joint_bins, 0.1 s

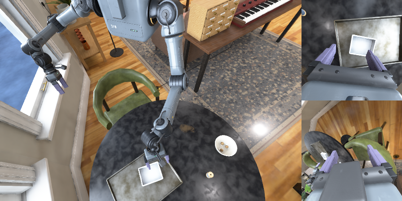R joints 19 65 -21 108 -74 -11 154, 453 -349 278, 26 33 -91, -62 -66 -42, 94. L joints 20 20 -2 76 -28 -78 -110, 587 411 158, 27 26 -93, 69 -72 0, 94. Torso joints 554. Base. Camera 681 492 970, -45 -30 -84, -44 90 -9

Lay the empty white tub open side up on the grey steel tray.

done
